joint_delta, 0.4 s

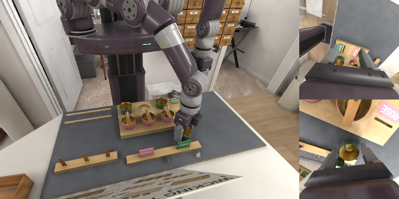R joints -41 74 16 49 0 41 8, 449 154 42, 0 0 -100, -55 84 0, 72. L joints 21 19 36 128 -5 -2 -98, 270 270 154, -1 -1 -100, 99 15 -1, 64. Torso joints 895. Base. Camera 796 -77 513, -76 20 -62, 24 97 1

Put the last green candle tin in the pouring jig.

R499498500501498499503460 L500501499500499500501500 B500500500
